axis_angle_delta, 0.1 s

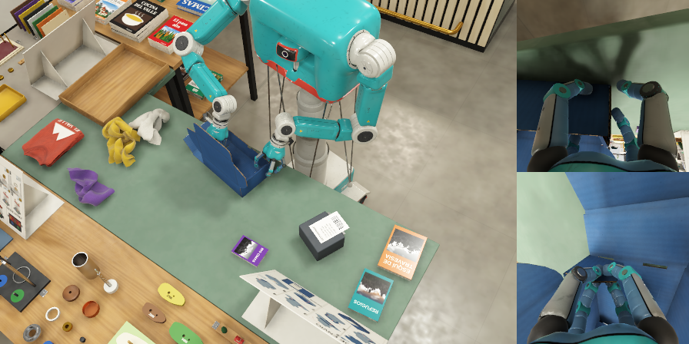R 444 -120 48, 44 -3 -90, -57 76 -31, 0, tips 0 -6 123, 7 0 122, 0 8 123, -7 0 123. L 352 93 30, 45 -6 -89, -63 68 -36, 56, tips 0 34 123, 28 0 122, 0 -35 123, -27 0 121. Base. Camera 994 894 1501, -34 -46 -82, -72 69 -8

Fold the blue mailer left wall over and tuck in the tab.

right position: -0.3 -0.3 -1.7; rotation: -0.26 0.97 -0.02 1.8; gripper: 0.0; thumb: 0.0 2.5 -1.9; index: -3.0 -0.1 -2.6; middle: 0.0 -3.2 -2.8; ring: 3.3 -0.1 -2.8
left position: -0.1 0.3 -0.2; rotation: 0.35 0.94 0.00 3.5; gripper: 3.7; thumb: 0.0 -0.5 -0.1; index: -0.6 0.0 -0.1; middle: 0.0 0.9 -0.1; ring: 0.6 0.0 -0.1
base: 0.0 0.0 0.0
